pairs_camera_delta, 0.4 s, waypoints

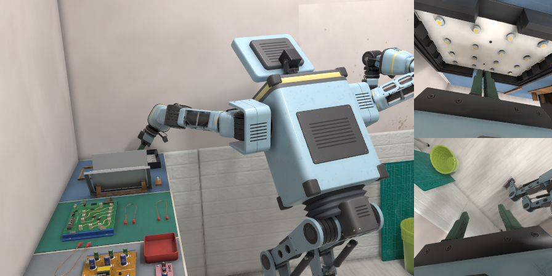R 761 -158 2052, 6 97 24, -33 24 -91, 67. L -343 82 2182, -53 84 13, 14 23 -96, 6. Base. Camera 1411, -6 -97 -24

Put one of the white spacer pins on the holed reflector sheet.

L: position x=+1 y=+8 z=+2 grip=-6 | base forward=+0 left=+0 turn_left=+0.0
